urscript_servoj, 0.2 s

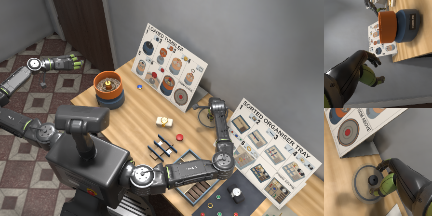R joints 87 55 -93 83 82 -47 10, 604 -302 44, 3 0 -100, 94 34 2, 66, tips 15 7 125, 23 88 126, 6 88 125, -10 40 66, -22 39 59. L joints 94 94 -95 100 150 -36 -125, 501 422 177, 85 -1 -53, -13 97 -22, 37, tips 15 -21 125, 24 -73 126, 6 -73 125, -10 -40 66, -21 -39 59. Torso joints 316. Base. Camera -410 -534 1522, 51 26 -82, 44 -90 -1
servoj([1.5232, 0.9669, -1.6179, 1.4456, 1.4327, -0.8186, 0.1798]) # right
rq_move(81) # right
set_thumb([0.015, 0.007, 0.125]) # right
set_index([0.023, 0.088, 0.126]) # right
set_middle([0.006, 0.088, 0.125]) # right
set_ring([-0.010, 0.040, 0.066]) # right
set_little([-0.022, 0.039, 0.059]) # right
servoj([1.6464, 1.6471, -1.6531, 1.7465, 2.6263, -0.6210, -2.1746]) # left
rq_move(156) # left
set_thumb([0.015, -0.021, 0.125]) # left
set_index([0.024, -0.073, 0.126]) # left
set_middle([0.006, -0.073, 0.125]) # left
set_ring([-0.010, -0.040, 0.066]) # left
set_little([-0.021, -0.039, 0.059]) # left
set_torso([0.316])
set_base([0.000, 0.000, 0.0000])

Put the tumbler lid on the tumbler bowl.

servoj([1.5065, 0.9655, -1.6207, 1.4431, 1.4245, -0.8048, 0.1810]) # right
rq_move(114) # right
set_thumb([0.015, 0.011, 0.125]) # right
set_index([0.023, 0.079, 0.126]) # right
set_middle([0.006, 0.083, 0.125]) # right
set_ring([-0.010, 0.041, 0.065]) # right
set_little([-0.021, 0.039, 0.059]) # right
rq_move(157) # left
set_thumb([0.016, -0.021, 0.125]) # left
set_ring([-0.010, -0.040, 0.065]) # left
set_base([0.000, 0.000, -0.0002])
